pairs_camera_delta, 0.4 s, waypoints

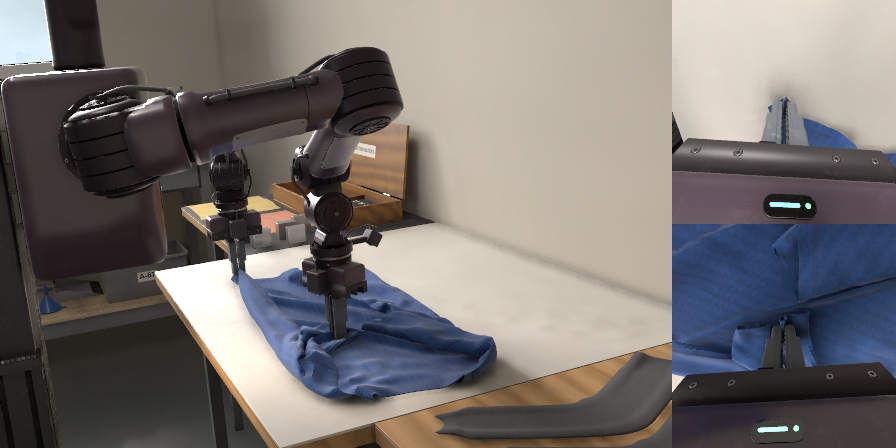R 3 179 1301, 7 97 23, 66 13 -74, 3. L -212 96 1687, 7 97 22, 92 -15 35, 5. Base. Camera 1307, -8 -97 -22

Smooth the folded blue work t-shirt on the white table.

R: position x=+2 y=+1 z=-1 grip=+3 | L: position x=+0 y=+0 z=+0 grip=+2 | base forward=+0 left=+0 turn_left=+0.0
